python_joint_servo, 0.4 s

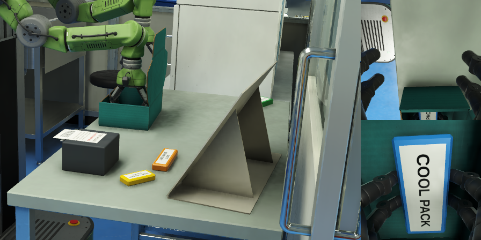R joints -12 -24 56 65 139 120 -33, 435 -125 818, 0 0 -100, -100 -6 0, 55, tips 18 -32 146, 18 39 146, -18 40 147, -18 -31 146. L joints -13 -38 74 75 123 144 -43, 396 122 919, 0 0 -100, 100 2 0, 101, tips 18 58 147, 18 -58 147, -18 -58 147, -18 58 146. Torso joints 756. Base. Camera 932 -1877 1342, -18 94 -29, 98 20 6
right.servo_j([-0.202, -0.416, 0.983, 1.136, 2.425, 2.099, -0.576])
right.gripper.move(0.055)
right.move_thumb(0.018, -0.032, 0.146)
right.move_index(0.018, 0.039, 0.146)
right.move_middle(-0.018, 0.040, 0.147)
right.move_ring(-0.018, -0.031, 0.146)
left.servo_j([-0.236, -0.662, 1.291, 1.313, 2.144, 2.516, -0.744])
left.gripper.move(0.101)
left.move_thumb(0.018, 0.058, 0.147)
left.move_index(0.018, -0.058, 0.147)
left.move_middle(-0.018, -0.058, 0.147)
left.move_ring(-0.018, 0.058, 0.146)
torso.move(0.756)
base.move(0.000, 0.000, 0.000)

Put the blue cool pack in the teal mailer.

right.servo_j([-0.201, -0.417, 0.984, 1.138, 2.425, 2.100, -0.576])
right.gripper.move(0.057)
right.move_thumb(0.018, -0.033, 0.146)
right.move_index(0.018, 0.041, 0.147)
right.move_middle(-0.018, 0.041, 0.147)
right.move_ring(-0.018, -0.032, 0.146)
left.gripper.move(0.079)
left.move_thumb(0.018, 0.049, 0.147)
left.move_index(0.018, -0.048, 0.147)
left.move_middle(-0.018, -0.047, 0.147)
left.move_ring(-0.018, 0.047, 0.146)
